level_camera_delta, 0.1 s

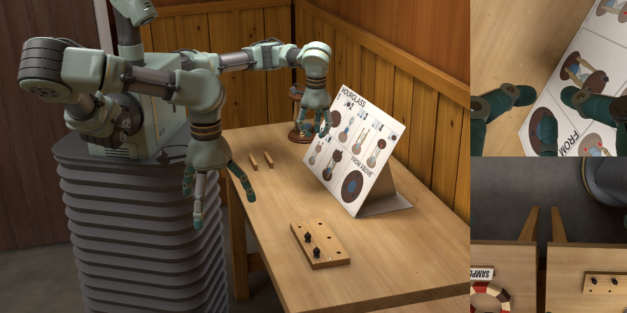R -82 591 1069, 0 100 0, 29 0 96, 142, tips 0 -82 147, 71 41 147, -71 41 147. L 207 716 1712, -1 100 3, 29 -2 96, 27, tips 0 21 146, 19 -11 146, -18 -10 146. Base. Camera 1710, -2 42 91, 100 6 0

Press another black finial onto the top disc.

R500500500 L489520424499500500501t500500500i499500500m500500500 B500500500
